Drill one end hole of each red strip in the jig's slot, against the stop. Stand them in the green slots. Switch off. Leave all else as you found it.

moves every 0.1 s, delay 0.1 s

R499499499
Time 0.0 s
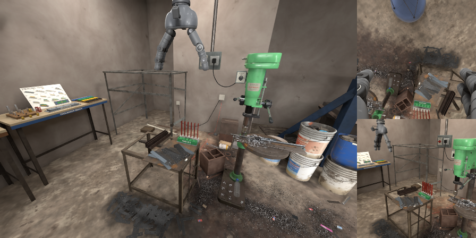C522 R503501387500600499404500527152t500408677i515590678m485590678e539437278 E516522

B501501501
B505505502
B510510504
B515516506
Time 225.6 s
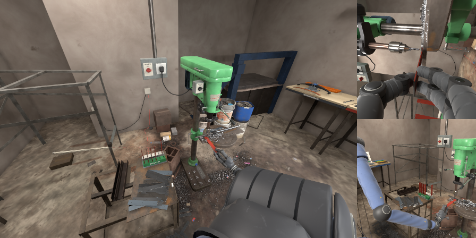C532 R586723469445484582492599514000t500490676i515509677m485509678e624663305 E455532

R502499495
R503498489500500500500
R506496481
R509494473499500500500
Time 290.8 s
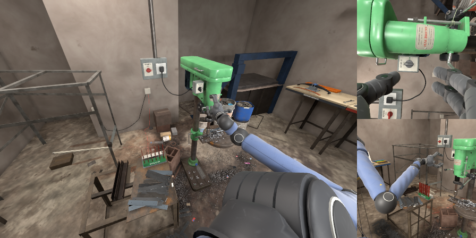C532 R557600461488502599500600498059t500458677i515540678m485540678e653629307 E455532

hold
hold
hold
hold
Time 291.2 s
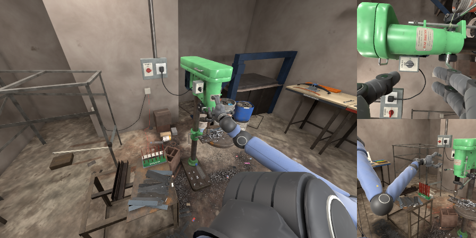C532 R558600459489501599500600499059t500458677i515540678m485540678e653630305 E455532

hold
R498499499
hold
R499499499
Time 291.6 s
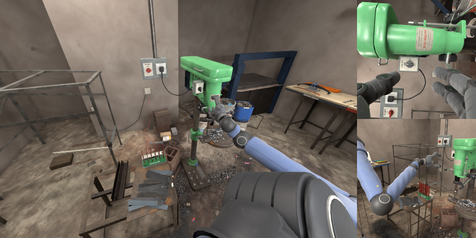C532 R557600459489501599500600499059t500458677i515540678m485540678e653630305 E455532

hold
hold
hold
hold
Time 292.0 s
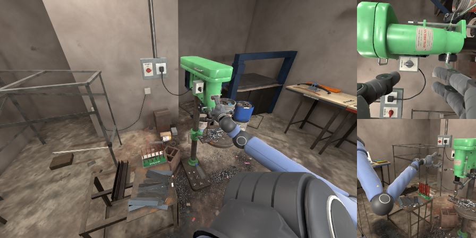C532 R557600459489501599500600499059t500458677i515540678m485540678e653630305 E455532

hold
hold
hold
hold
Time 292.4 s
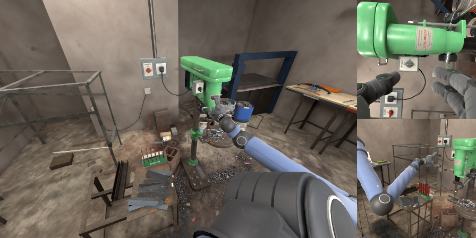C532 R557600459489501599500600499059t500458677i515540678m485540678e653630305 E455532

hold
hold
hold
hold
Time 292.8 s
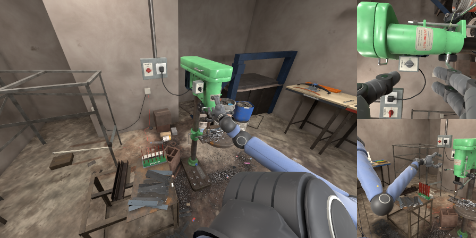C532 R557600459489501599500600499059t500458677i515540678m485540678e653630305 E455532

hold
hold
hold
hold
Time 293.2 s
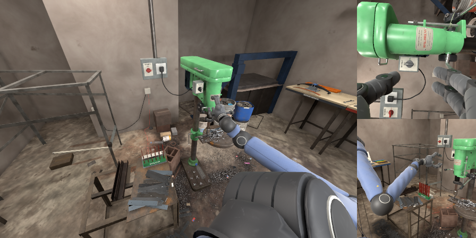C532 R557600459489501599500600499059t500458677i515540678m485540678e653630305 E455532

hold
hold
hold
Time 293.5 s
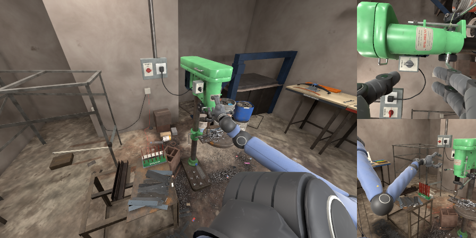C532 R557600459489501599500600499059t500458677i515540678m485540678e653630305 E455532

hold
hold
hold
hold
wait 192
done
